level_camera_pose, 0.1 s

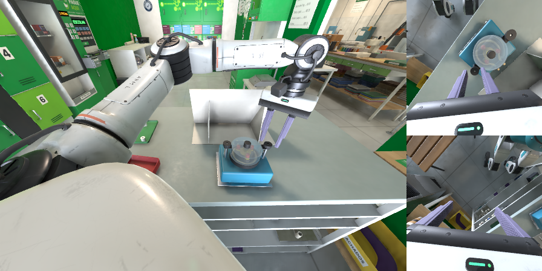R 466 185 -114, 0 100 0, -67 0 74, 128. L 229 303 351, 0 100 0, -76 0 65, 40. Base. Head 48 39. Camera 1323, 0 63 78, 100 0 0
R616546222500600500433500574128 L557576338500600500424500565040 B500500500 E500500

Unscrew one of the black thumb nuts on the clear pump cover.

L557579338500600500424500565017
